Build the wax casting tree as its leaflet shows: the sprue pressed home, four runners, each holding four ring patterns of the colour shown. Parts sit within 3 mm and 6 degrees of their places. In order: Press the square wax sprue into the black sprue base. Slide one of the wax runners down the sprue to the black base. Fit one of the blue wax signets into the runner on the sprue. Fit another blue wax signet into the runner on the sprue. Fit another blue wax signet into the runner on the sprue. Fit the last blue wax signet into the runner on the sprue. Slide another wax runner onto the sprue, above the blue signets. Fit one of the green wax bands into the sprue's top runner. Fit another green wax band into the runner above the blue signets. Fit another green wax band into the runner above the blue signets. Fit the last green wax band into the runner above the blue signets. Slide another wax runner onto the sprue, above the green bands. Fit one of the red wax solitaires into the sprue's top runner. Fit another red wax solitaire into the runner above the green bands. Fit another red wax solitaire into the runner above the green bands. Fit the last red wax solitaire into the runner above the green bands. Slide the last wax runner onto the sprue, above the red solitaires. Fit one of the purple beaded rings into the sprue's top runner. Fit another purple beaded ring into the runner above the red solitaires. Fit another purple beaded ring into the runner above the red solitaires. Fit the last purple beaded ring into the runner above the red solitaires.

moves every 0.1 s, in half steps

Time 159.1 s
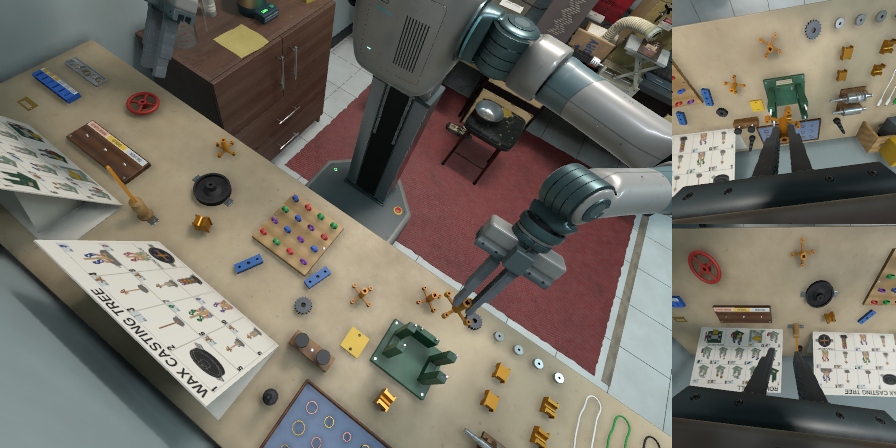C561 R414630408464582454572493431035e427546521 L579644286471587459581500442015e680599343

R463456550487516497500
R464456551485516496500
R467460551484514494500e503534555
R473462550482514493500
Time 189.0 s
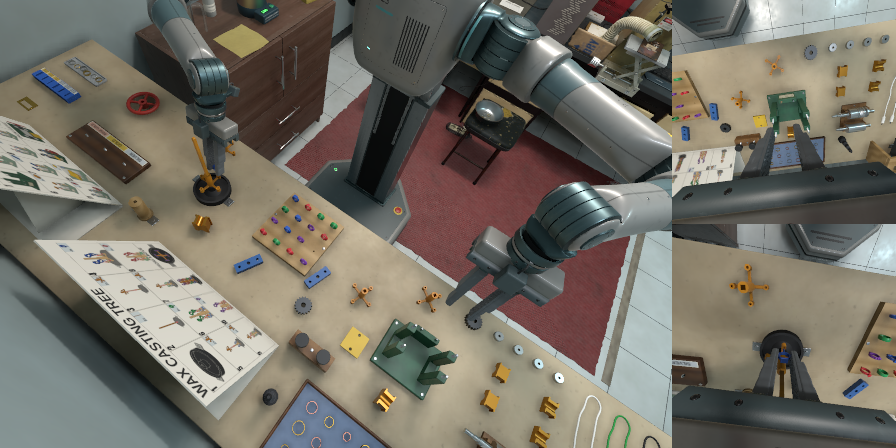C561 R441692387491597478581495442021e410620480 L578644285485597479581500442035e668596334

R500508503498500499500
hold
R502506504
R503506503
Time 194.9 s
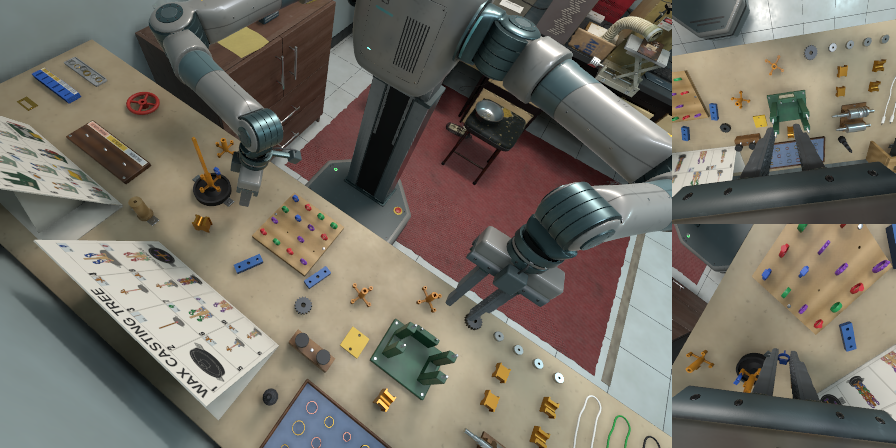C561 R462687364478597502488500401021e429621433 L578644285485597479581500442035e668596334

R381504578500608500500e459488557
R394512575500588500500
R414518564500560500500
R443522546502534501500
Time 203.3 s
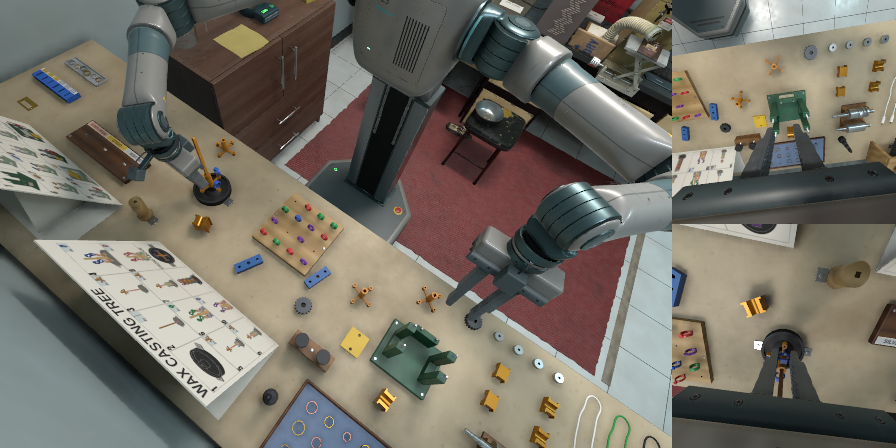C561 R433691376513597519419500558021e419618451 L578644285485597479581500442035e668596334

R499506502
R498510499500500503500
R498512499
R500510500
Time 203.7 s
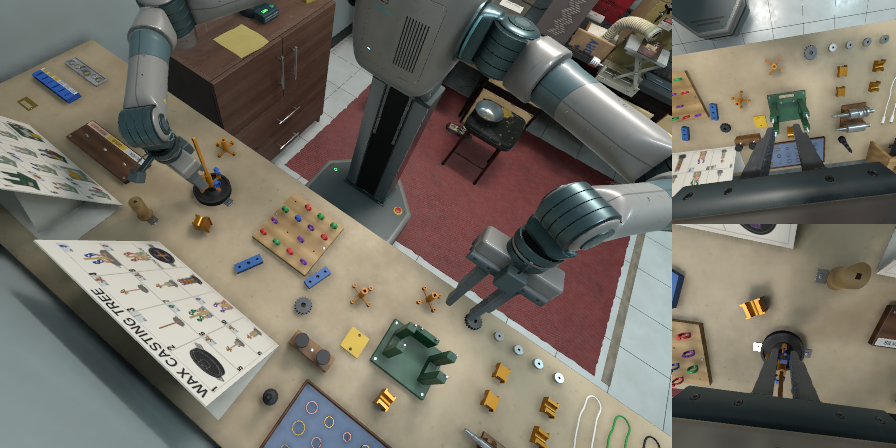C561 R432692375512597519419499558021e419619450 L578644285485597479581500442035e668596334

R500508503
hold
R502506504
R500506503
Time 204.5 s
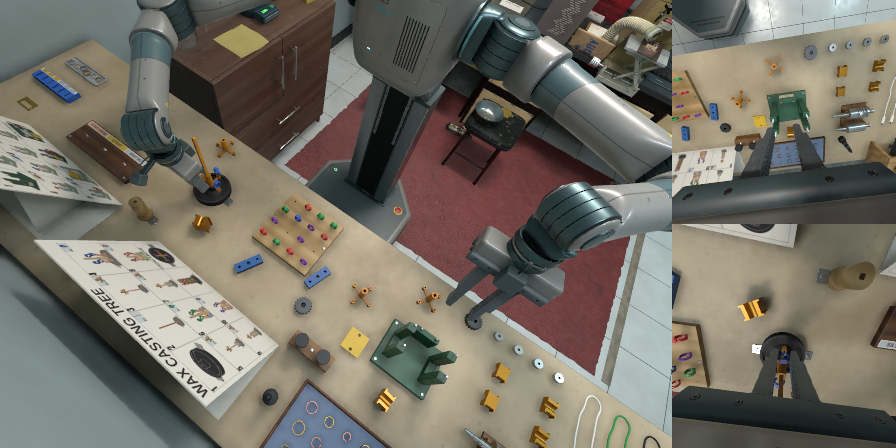C561 R432694375512598519419498558021e419620450 L578644285485597479581500442035e668596334

R500508503
hold
hold
hold
R500502503500500500514
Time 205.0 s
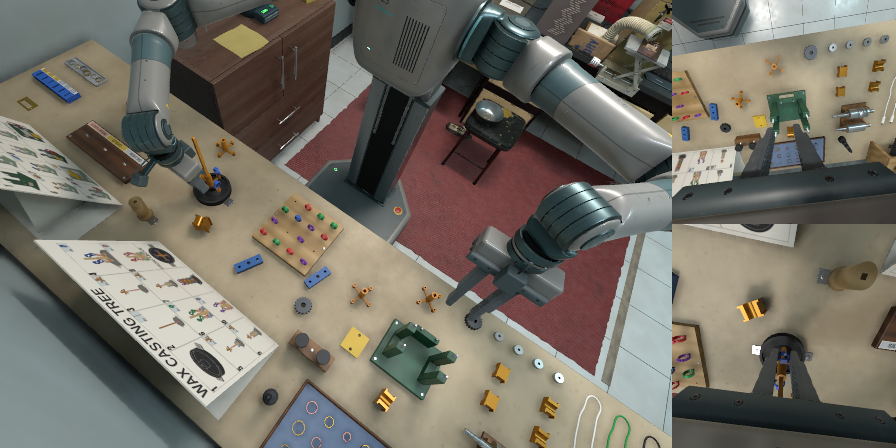C561 R432695375511598519419498558021e419620450 L578644285485597479581500442035e668596334

hold
hold
hold
R499498502
R488486487
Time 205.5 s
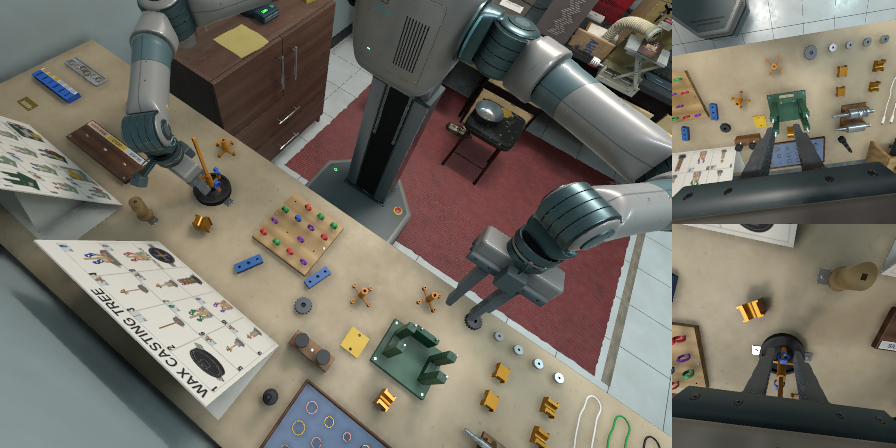C561 R432695375511597519419498558035e420620450 L578644285485597479581500442035e668596334

R479474469
R484466457
R500468450
R537474445
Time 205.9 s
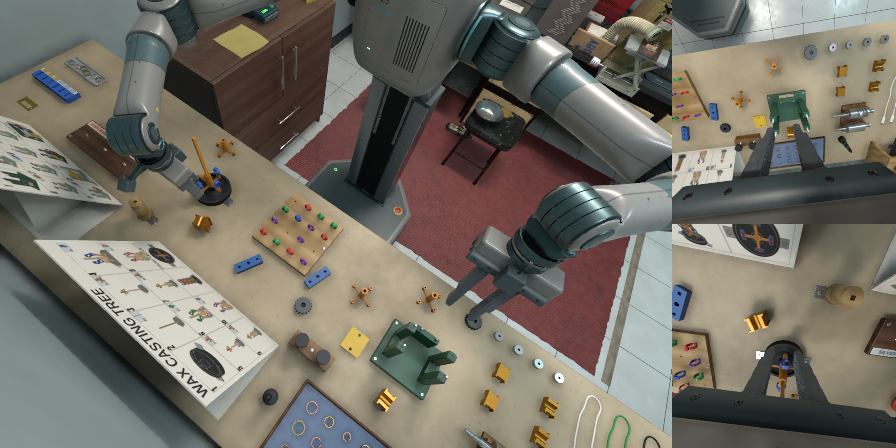C561 R430690368512597519419498558035e422618444 L578644285485597479581500442035e668596334

R576478438
R614484440
R638488449498500499500
R653494468
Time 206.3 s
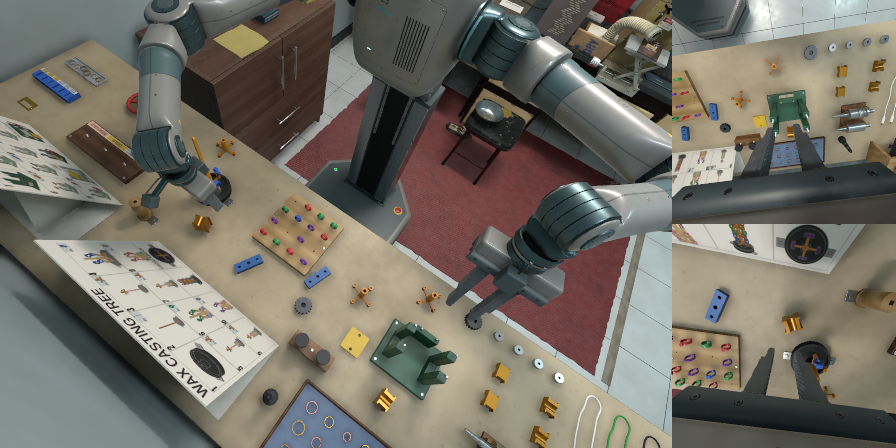C561 R447687358512597519419498558035e428617434 L578644285485597479581500442035e668596334

R659498488
R663502502
R665504509
R666504512e550516448
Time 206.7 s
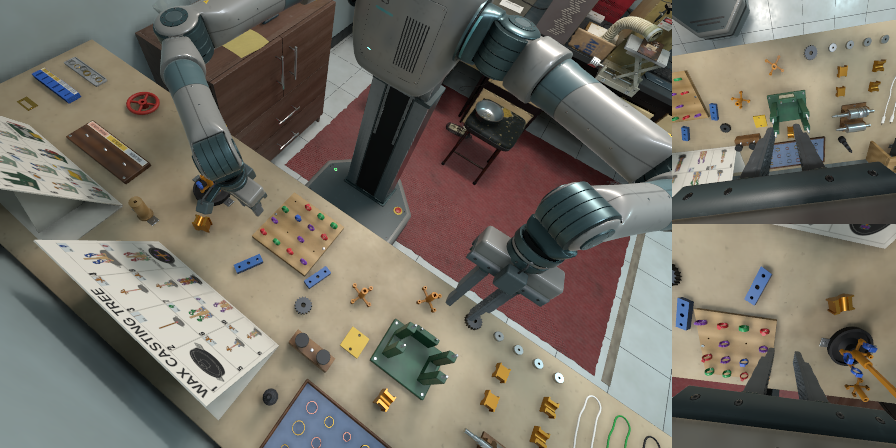C561 R473687357512598518419499558035e434619427 L578644285485597479581500442035e668596334

R661506514500500497500
R644512512
R620524510
R582546509
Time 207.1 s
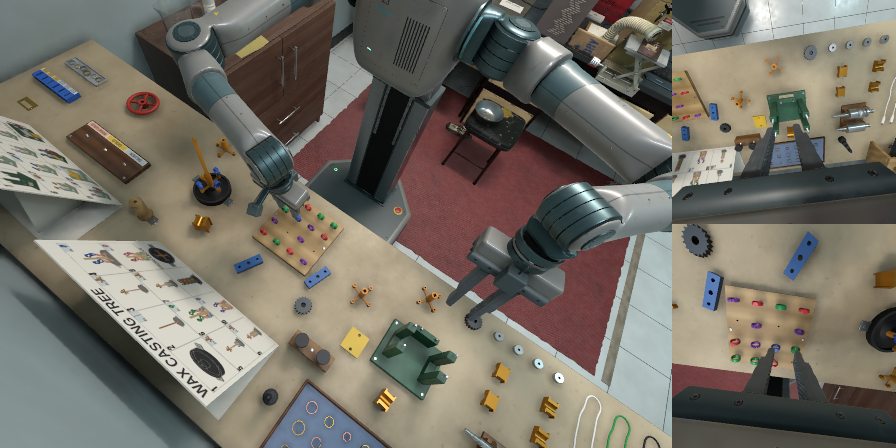C561 R495690358512598518419499558035e441621420 L578644285485597479581500442035e668596334

R547568506
R522578505
R507574504
R502552504
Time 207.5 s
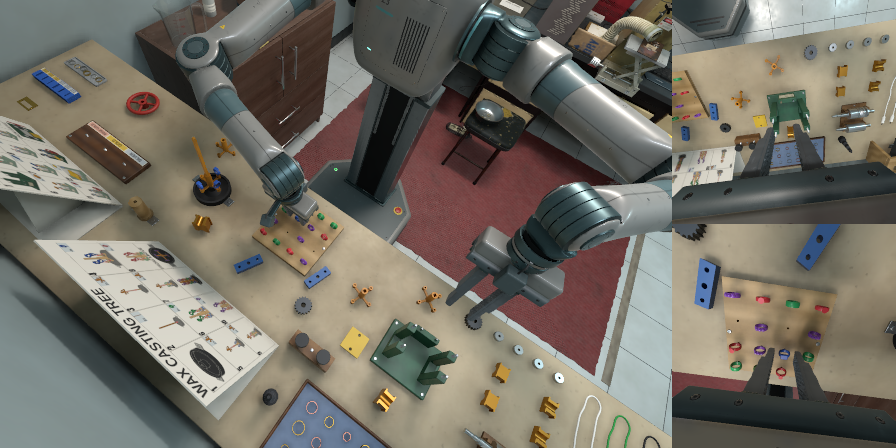C561 R499701359513597519419500558035e444628419 L578644285485597479581500442035e667596334

hold
hold
hold
hold
R500500503500500500465
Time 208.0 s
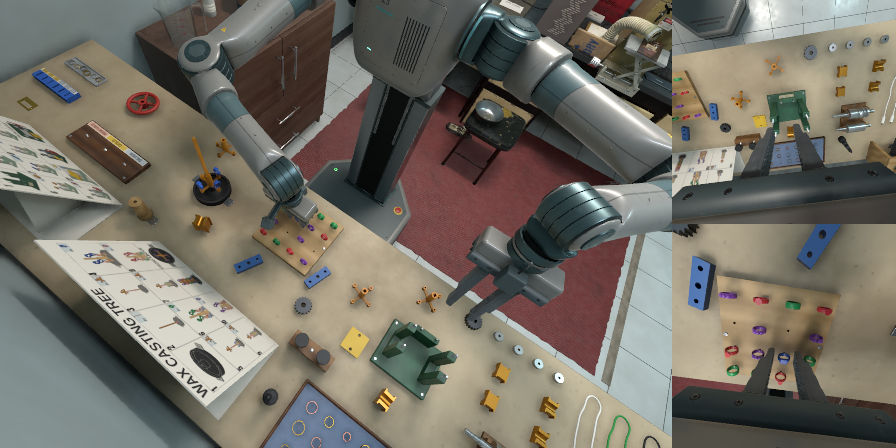C561 R499703359513597519419500558035e445630419 L578644285485597479581500442035e668596334

hold
hold
hold
R500496503
R500472503
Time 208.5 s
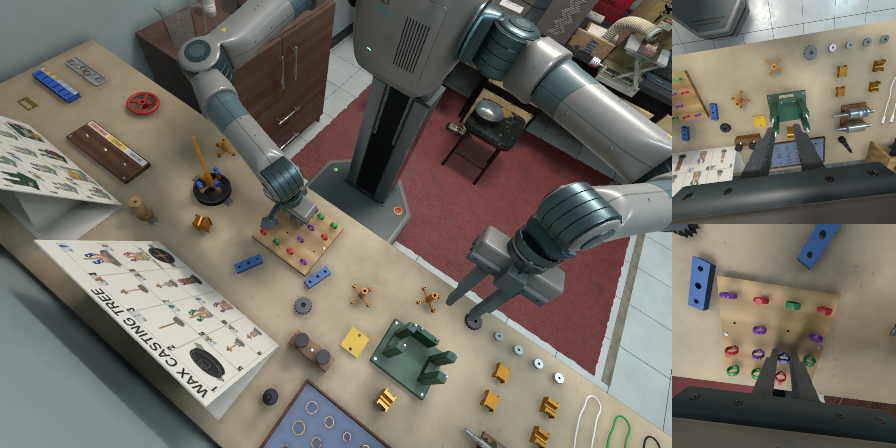C561 R499703359513597519419500558021e445630419 L578644285485597479581500442035e668596334

R499444504
R489420504
R472416505
R435434502
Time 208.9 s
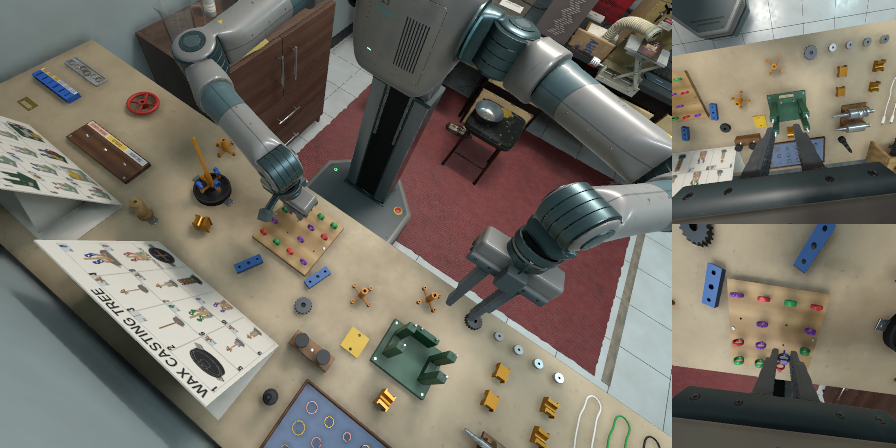C561 R498693359513598518419500558021e443624419 L578644285485597479581500442035e668596334

R397460504500500500500
R364482503
R344492504
R334496504
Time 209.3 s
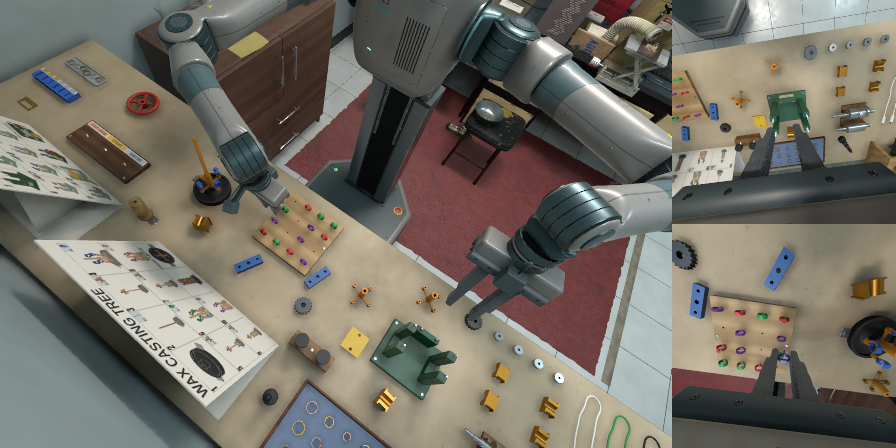C561 R479688359513597518419500558021e435620426 L578644285485597479581500442035e667596334

R330498505
R330498508499504502500
R332500515499510502500
R335500531499528502500
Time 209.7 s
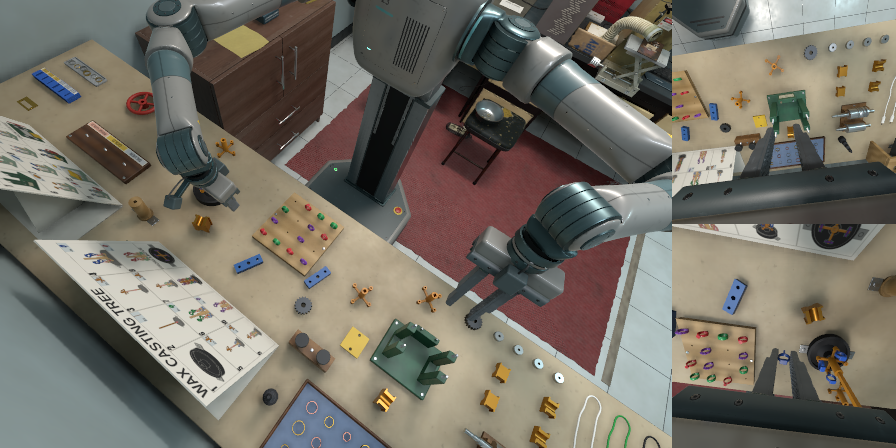C561 R452687359514597518420500560021e429617433 L578644285485597479581500442035e668596334

R339500550499546502500
R356500567499566502500
R377502580500582500500
R410502584500600500500
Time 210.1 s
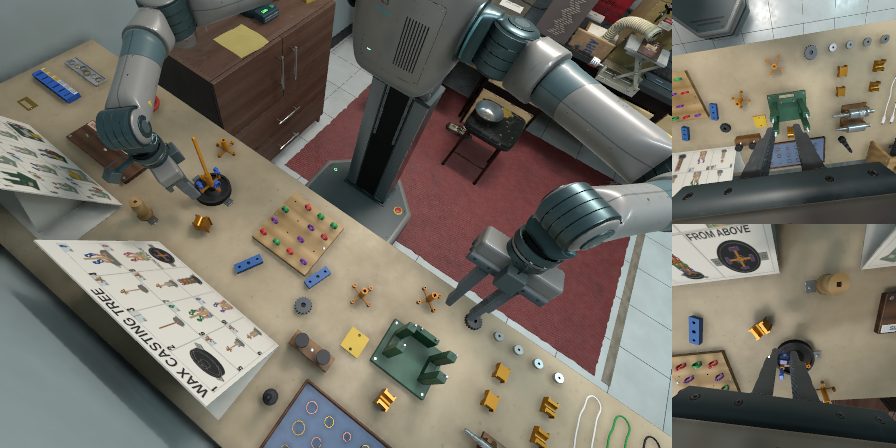C561 R428687367518597513442500582021e420617447 L578644285485597479581500442035e668596334

R442504584500612500500
R470504582500620500500
R492502577501624498500
R518504568501622498500
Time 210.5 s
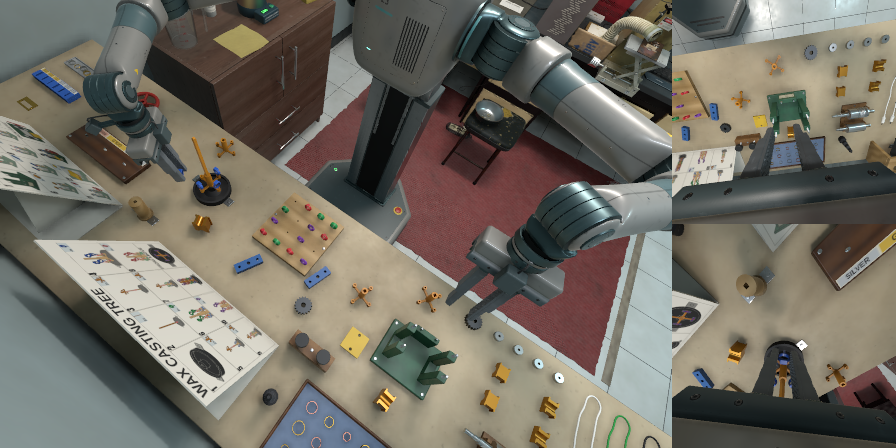C561 R421688380522598499502500600021e412618469 L578644285485597479581500442035e668596334

R540506555500612497500
R555514531500588497500
R556520511500560497500
R543518499
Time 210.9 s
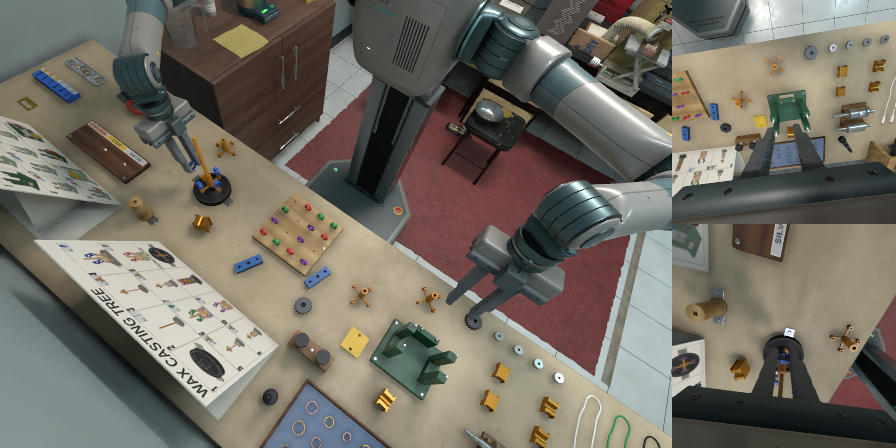C561 R428689386519597488553501585021e410620482 L578644286485597479581500442035e668596334

R525512498501514498500
hold
hold
hold
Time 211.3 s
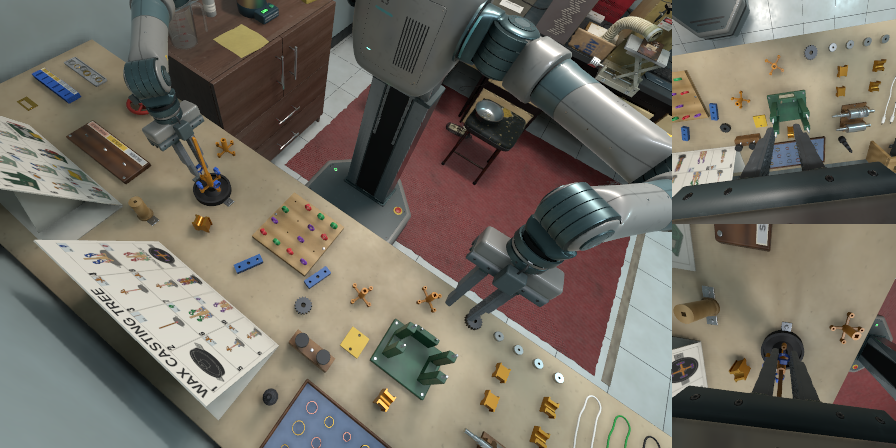C561 R431691386518597487558500582021e410621482 L578644285485597479581500442035e668596334

hold
R500506503500502500500
R497510503501502498500
R497512503
